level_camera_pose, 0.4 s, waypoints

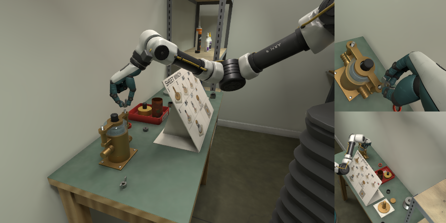R -152 240 606, 0 100 0, -99 0 -11, 9, tips 15 32 124, 24 56 126, 6 56 125, -10 43 56, -22 42 51. Base. Camera 434, 0 41 91, 100 -1 0
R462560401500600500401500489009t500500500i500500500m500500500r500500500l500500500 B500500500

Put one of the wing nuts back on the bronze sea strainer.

R462565401500600500401500489000t502513496i498491497m500496498r500500499
